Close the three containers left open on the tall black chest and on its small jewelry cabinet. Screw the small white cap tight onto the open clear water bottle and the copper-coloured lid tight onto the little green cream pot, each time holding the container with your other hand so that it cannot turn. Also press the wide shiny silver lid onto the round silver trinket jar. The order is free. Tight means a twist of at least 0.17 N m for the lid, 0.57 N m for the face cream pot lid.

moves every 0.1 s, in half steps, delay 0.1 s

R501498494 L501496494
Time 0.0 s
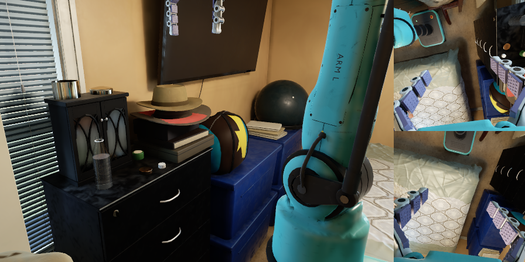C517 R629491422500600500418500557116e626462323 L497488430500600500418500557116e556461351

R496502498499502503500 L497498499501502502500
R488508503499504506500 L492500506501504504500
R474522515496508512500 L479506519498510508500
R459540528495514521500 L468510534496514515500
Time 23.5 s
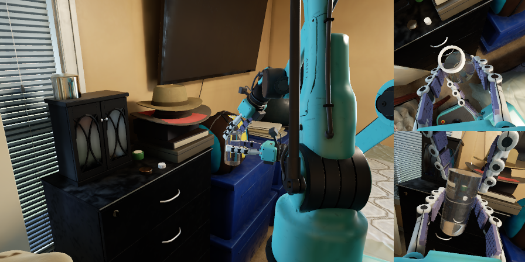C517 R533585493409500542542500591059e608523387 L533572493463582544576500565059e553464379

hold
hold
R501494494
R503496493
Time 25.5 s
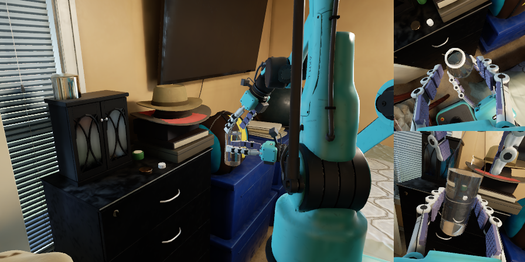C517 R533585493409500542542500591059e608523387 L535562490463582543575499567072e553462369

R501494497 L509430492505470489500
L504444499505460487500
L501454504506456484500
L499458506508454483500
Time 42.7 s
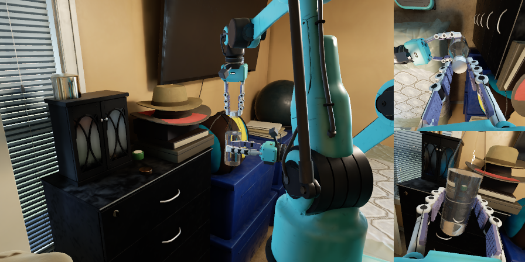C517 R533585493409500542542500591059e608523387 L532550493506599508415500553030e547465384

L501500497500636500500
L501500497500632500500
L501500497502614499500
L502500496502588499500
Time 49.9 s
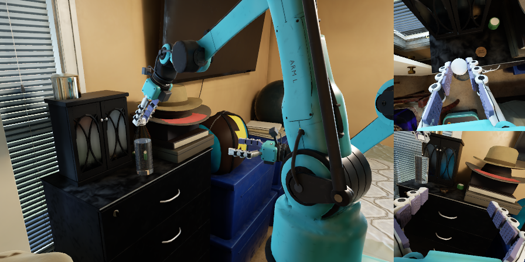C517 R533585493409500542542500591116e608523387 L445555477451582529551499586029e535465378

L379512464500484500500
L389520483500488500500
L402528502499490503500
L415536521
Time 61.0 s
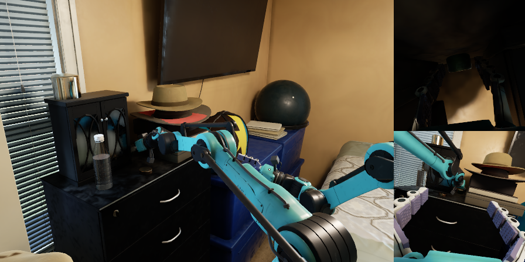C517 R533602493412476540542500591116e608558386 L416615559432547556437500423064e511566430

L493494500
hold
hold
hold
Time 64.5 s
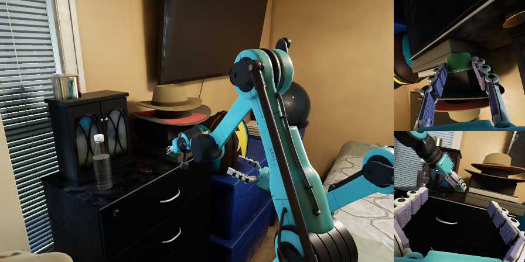C517 R533603493412474540542500591116e607560387 L482599518480548585403500477052e533508391

L628476429503582501500
L630476428504580499500
L628480429503576498500
L625486432503562498500
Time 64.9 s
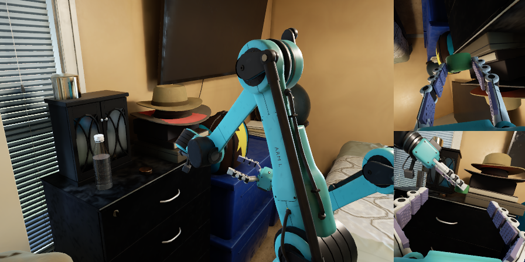C517 R533603493412474540542500591116e607560387 L502597506518548586402500520052e534504384

L619494436502548499500
L610500442502532499500
L602506447
L587506457
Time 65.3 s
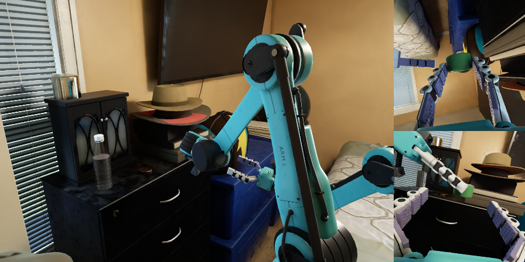C517 R533603493412474540542500591116e607560387 L521597497536547581409500541052e538502380

L570504464
L551500475
L532498483
hold
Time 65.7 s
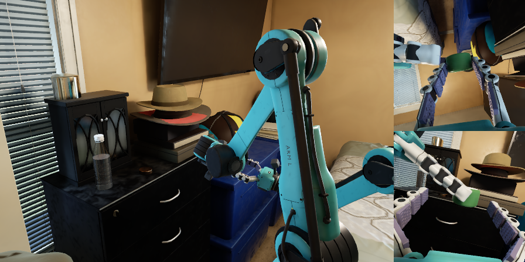C517 R533603493412474540542500591116e607560387 L530598493537547580409500542052e541501377

L507496493
hold
hold
hold
R504496502502500499474
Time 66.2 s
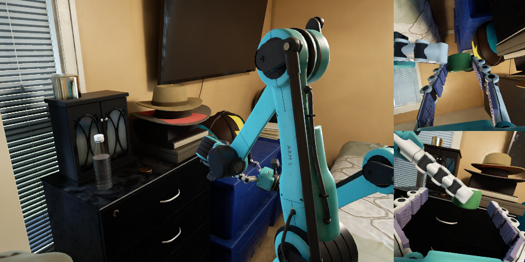C517 R533603493412474540542500591116e607560387 L531598492537547580409500542052e541501376

R508498509
R510500515
R510500515
R508498509
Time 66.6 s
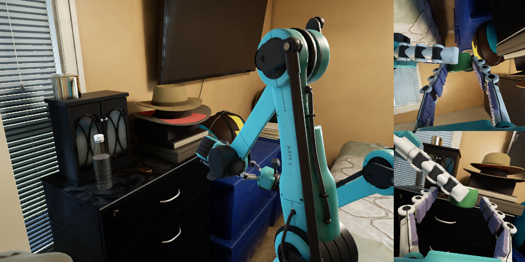C517 R534604495412475540542499591090e608562387 L531598492537547580409500542052e541501376

hold
hold
hold
R501496497501500502460
R501496497500500500460
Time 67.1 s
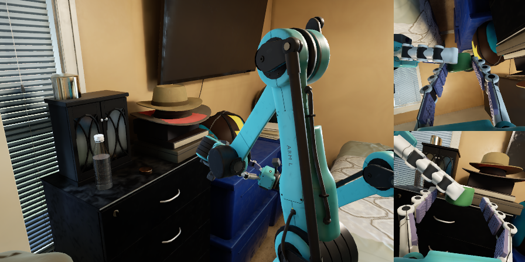C517 R535604496412474540542499591090e608563388 L531598492537547580409500542052e541501376

R501496497500500500460
R499496496500500500460
R499496496500500500471
hold
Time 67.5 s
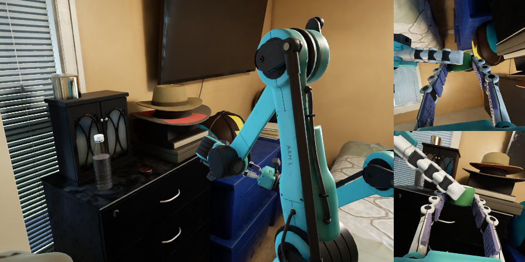C517 R535604496412474540542500591051e608563388 L531598492537547580409500542052e541501377

hold
hold
L502496496500500500520
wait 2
L499496496
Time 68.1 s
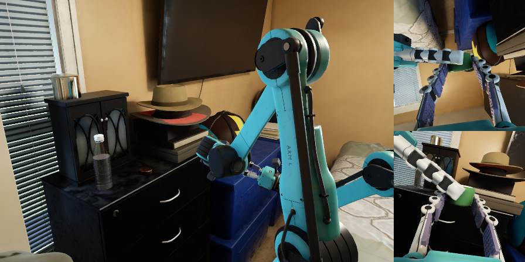C517 R535604496412475540542500591050e608563388 L531598492537547580409500542070e541501376

hold
hold
L501496497
hold
hold
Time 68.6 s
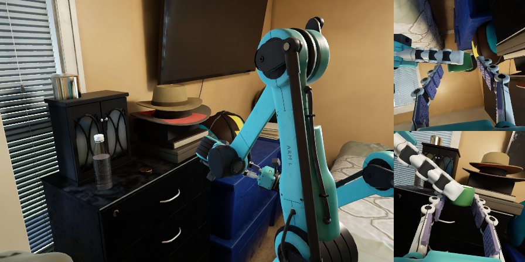C517 R535604496412474540542500591050e608563388 L531598492537547580409500542072e541501377

L497488488501500502505
L489478476500500500500
L472464463497496499500
L455452456492492498500
L428446462483484500500
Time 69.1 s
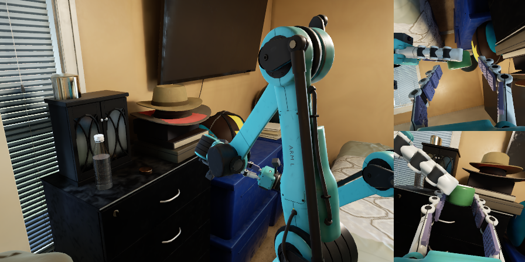C517 R535604496412474540542500591050e608563388 L529595489536547580409501541077e544499370

L405448475474476498500
L386456496466468496500
L374466514459462497500
L368480530454456497500
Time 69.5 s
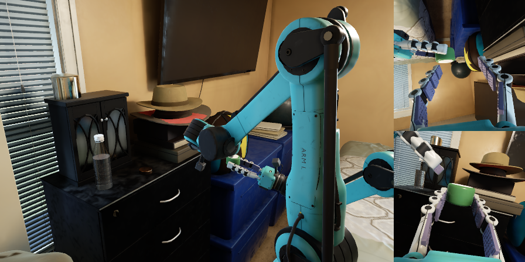C517 R535604496412474540542500591050e608563388 L513588486527559576404507528077e547498364

L367492540453454498500
R501496497 L369504546452452497500
L370512550450450498500
L369518553450450498500
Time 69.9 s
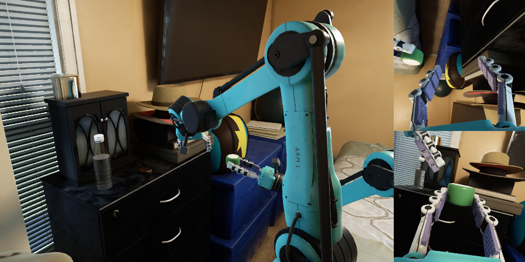C517 R535604496412475540542500591050e608563388 L492587492511578562401514501077e540500373

L370520555450450498500
L373520555450450498500
L373520555448450499500
L376524553450452498500
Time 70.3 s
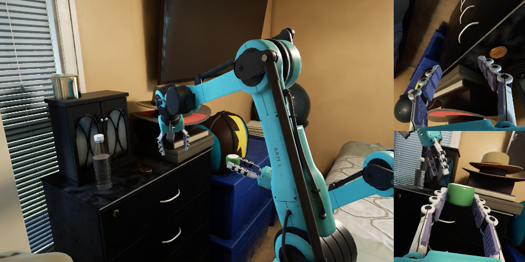C517 R535604496412475540542500591050e608562388 L473590500500591542404513474077e531506387

L381532550454456497500
L393542542464466498500
L410550532474474501500
R501494494501500502500 L436548520
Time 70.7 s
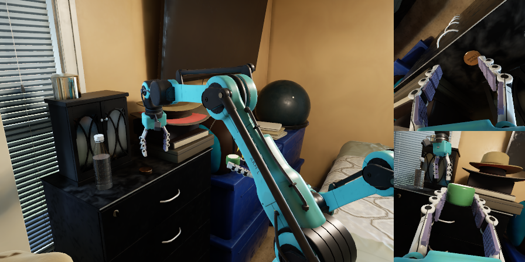C517 R535604496412475540542500591050e608562388 L451596510495599514415503447077e513532413

R501494494 L461540510494492502500
hold
L492510498
R501496497
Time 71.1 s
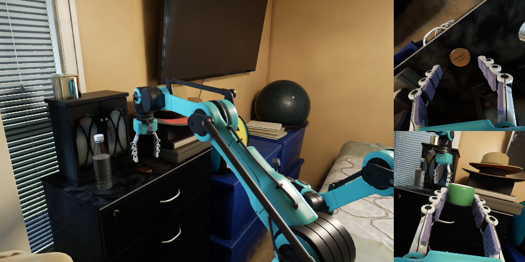C517 R535604496412474540542500591050e608562388 L445603512494599509418500443077e510540417

hold
L501496497
hold
L502500496
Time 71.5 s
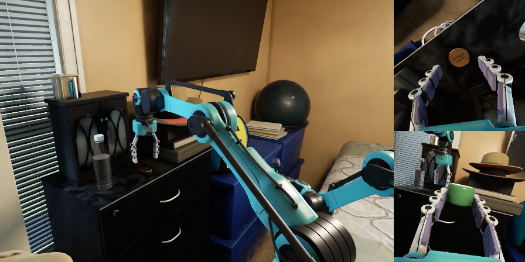C517 R535604496412474540542500591050e608563388 L444603512494599509418500443077e509541417

L501512497
L498530501
L497548502
L495554503
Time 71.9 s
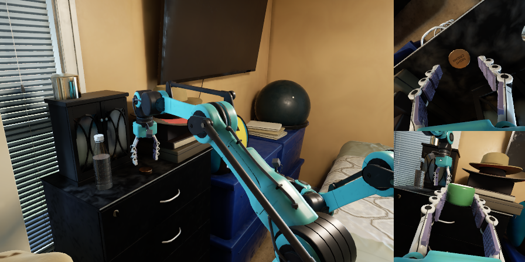C517 R535604496412474540542500591050e608563388 L444608513494599509418500443077e509542418

L497550502
L498538501
L500526500
L501516497
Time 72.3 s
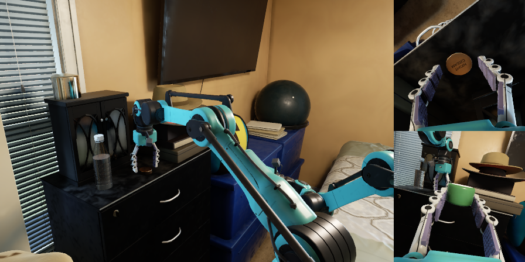C517 R535604496412474540542500591050e608563388 L443615514494599509418500443077e508544419

hold
hold
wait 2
L501496497500500500464
hold
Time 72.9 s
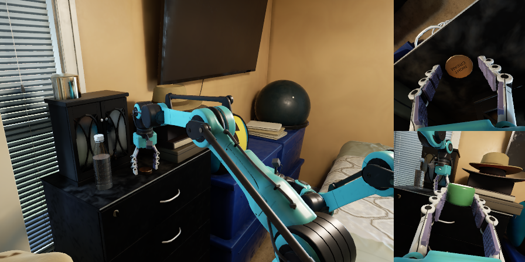C517 R535604496412474540542500591050e608563388 L443617514494599509418500443077e508544419

hold
hold
hold
hold
hold
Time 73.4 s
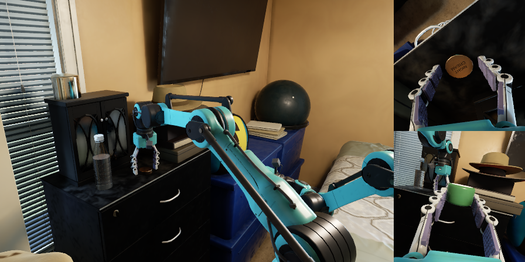C517 R535604496412474540542500591050e608563388 L443617514494599509418500443075e508544419

hold
hold
hold
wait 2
L502484496
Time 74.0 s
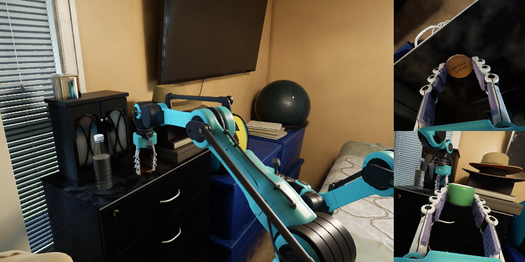C517 R535604496412474540542500591050e608563388 L443617514494599509418500443052e508544419

L504470495
L512448492500496500500
L523428487500490500500
L546414483500478500500
